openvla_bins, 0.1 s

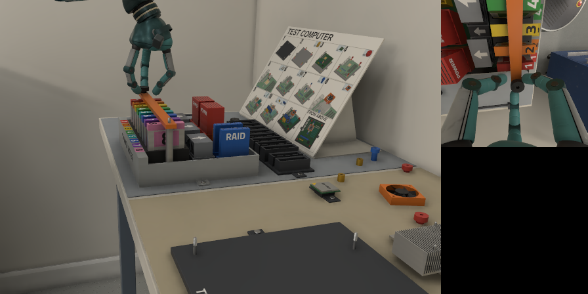R -175 -141 1038, -15 93 32, -96 -21 16, 32, tips 0 -24 152, 21 12 152, -21 12 152. Base. Camera 331, 3 -95 -32

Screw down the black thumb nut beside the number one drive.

128 128 128 129 85 114 56 128 128 128 128 128 128 128 128 128 128 128 128
